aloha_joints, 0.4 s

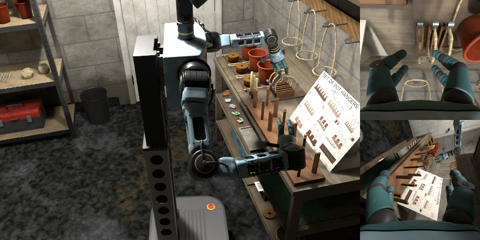R joints -7 52 -1 103 118 -78 -74, 391 -215 1010, 4 92 -39, 20 37 91, 112, tips 19 -66 131, 19 66 131, -19 66 131, -19 -66 131. L joints 26 49 -18 77 48 -74 -78, 556 464 923, 33 6 -94, -18 98 0, 49, tips 19 31 132, 19 -34 132, -19 -34 132, -19 34 132. Torso joints 795. Base. Camera 50 -1322 1931, -3 81 -59, 100 -1 -7
[0.452, 0.859, -0.314, 1.347, 0.832, -1.299, -1.354, 0.43, 0.019, 0.031, 0.132, 0.019, -0.034, 0.132, -0.019, -0.034, 0.132, -0.019, 0.034, 0.132, -0.123, 0.915, -0.018, 1.791, 2.067, -1.362, -1.296, 1.00, 0.019, -0.066, 0.131, 0.019, 0.066, 0.131, -0.019, 0.066, 0.131, -0.019, -0.066, 0.131, 0.795, 0.000, 0.000, 0.000]

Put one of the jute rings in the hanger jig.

[0.460, 0.846, -0.323, 1.325, 0.819, -1.283, -1.358, 0.21, 0.019, 0.019, 0.131, 0.019, -0.020, 0.131, -0.019, -0.021, 0.131, -0.019, 0.021, 0.131, -0.122, 0.914, -0.019, 1.790, 2.067, -1.363, -1.296, 1.00, 0.019, -0.066, 0.131, 0.019, 0.066, 0.131, -0.019, 0.066, 0.131, -0.019, -0.066, 0.131, 0.795, 0.000, 0.000, 0.000]
